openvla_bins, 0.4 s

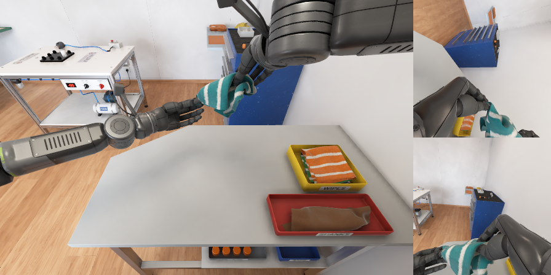R 75 -147 433, -35 35 87, 43 -76 48, 1, tips 11 35 125, 17 49 125, 4 53 127, -13 48 122, -28 49 110. L -26 -104 528, 95 -30 -11, -6 17 -98, 0, tips 16 -43 126, 21 -54 127, 4 -47 125, -12 -47 121, -28 -49 110. Base. Head 0 40. Camera 573, 0 -73 -68

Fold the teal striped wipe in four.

125 137 134 122 105 115 0 128 128 128 128 128 128 128 128 128 128 128 128 128 128 128 118 116 122 137 123 174 2 128 128 128 128 128 128 128 128 128 128 128 128 128 128 128 128 128 128 128 128
